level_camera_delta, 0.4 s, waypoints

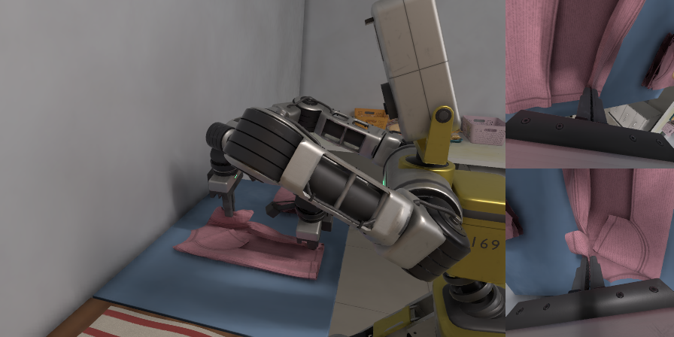R -51 425 905, 7 98 20, -30 21 -93, 4. L 152 461 811, 15 88 45, 27 -48 84, 2. Base. Camera 492, 1 32 95, 100 -2 0

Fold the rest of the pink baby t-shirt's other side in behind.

R491507475508500498502 L498499493500500500501 B500500500
